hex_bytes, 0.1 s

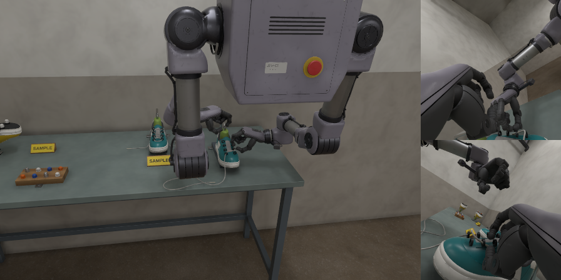R 118 608 1192, -72 69 -5, -69 -71 10, 3, tips 16 34 108, 22 60 109, 5 44 73, -11 40 65, -27 38 59. L 71 496 1143, 58 77 26, -69 64 -35, 6, tips 15 -32 109, 22 -61 109, 5 -44 74, -11 -40 66, -27 -38 60. Base. Camera 1496, 1 43 90, 100 -3 0

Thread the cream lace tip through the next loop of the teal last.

7FC80381A800800800F43800800800800800800800800800800800800800800800800800800800800800F09800800800800800800800800800800800800800800800800800800
